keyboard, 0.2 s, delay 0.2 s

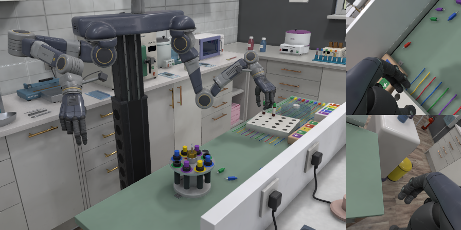R -301 431 895, 0 100 0, 23 0 -97, 45, tips 15 17 124, 24 77 125, 7 77 126, -10 40 66, -21 39 60. L 415 522 1384, 0 100 0, -50 0 87, 29, tips 15 -25 124, 24 -69 126, 6 -69 125, -10 -40 66, -22 -39 59. Base. Camera 677, -1 38 93, 100 2 0

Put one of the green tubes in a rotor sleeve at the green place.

L> d15 f1 w44
